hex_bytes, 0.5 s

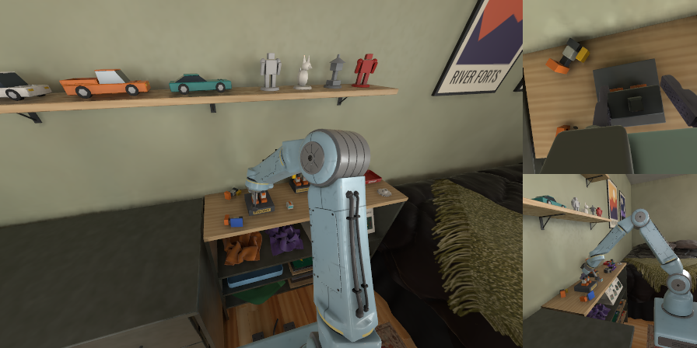R -39 494 627, -15 76 63, 97 -3 26, 65. Base. Camera 587, 0 55 84, 100 0 0

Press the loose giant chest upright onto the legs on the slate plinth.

84482D5A685E7B876D18E800800800
